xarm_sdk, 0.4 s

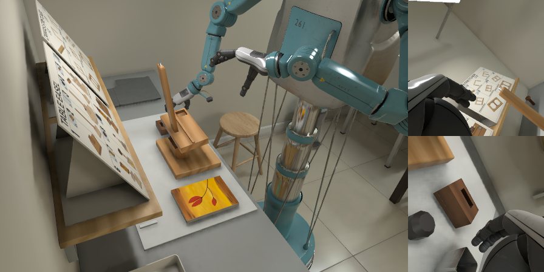R 314 -493 60, 2 -35 -94, 99 -13 7, 63, tips 15 7 124, 21 85 125, 4 86 126. L 430 14 491, 26 -51 -82, -37 73 -57, 96, tips 15 12 123, 21 -106 124, 4 -106 125. Camera 957 651 895, -46 -65 -60, -84 55 5
right.set_servo_cartesian([314.1, -492.7, 60.0, 176.0, 20.2, 81.1])
right.set_gripper_position(560)
right.move_thumb(15.0, 7.5, 124.4)
right.move_index(21.1, 85.2, 125.4)
right.move_middle(4.0, 86.3, 125.5)
left.set_servo_cartesian([430.4, 13.9, 491.0, -145.1, 0.1, -153.2])
left.set_gripper_position(850)
left.move_thumb(15.2, 12.0, 123.1)
left.move_index(21.2, -105.6, 124.2)
left.move_middle(4.1, -106.2, 125.3)

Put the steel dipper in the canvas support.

right.set_servo_cartesian([313.4, -492.5, 47.3, 176.0, 20.2, 81.1])
right.set_gripper_position(304)
right.move_thumb(14.9, 21.9, 124.5)
right.move_index(21.1, 73.1, 125.4)
right.move_middle(4.0, 70.9, 125.6)
left.set_servo_cartesian([430.3, 13.8, 491.0, -145.1, 0.1, -153.2])
